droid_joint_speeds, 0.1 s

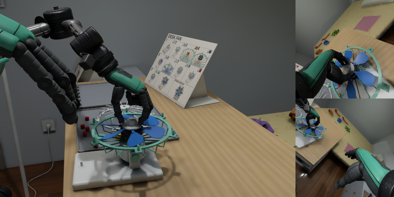R joints 107 79 -51 126 -80 89 -154, 419 -239 322, 0 0 -100, 91 42 0, 96, tips 15 -12 123, 21 106 124, 4 106 125, -13 107 122, -28 104 102. L joints 123 55 -104 123 65 -73 75, 519 140 147, -1 0 -100, -100 -2 1, 35, tips 15 -22 124, 24 -72 125, 7 -72 125, -10 -40 66, -21 -39 59. Torso joints 160. Base. Camera 574 -510 442, -2 94 -34, 100 2 -1

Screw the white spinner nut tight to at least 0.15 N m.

[-0.03, 0.02, -0.02, 0.03, -0.02, -0.03, 0.01, 0.00, 0.000, 0.000, 0.000, 0.000, 0.000, 0.000, 0.000, 0.000, 0.000, 0.000, 0.000, 0.000, 0.000, 0.000, 0.000, -0.14, -0.79, 0.06, -0.51, 0.29, -1.27, 1.93, 0.68, 0.001, -0.024, 0.000, 0.000, 0.020, 0.000, 0.000, 0.025, 0.000, 0.000, 0.000, 0.000, 0.000, 0.000, 0.000, 0.012, 0.000, 0.000, 0.00]
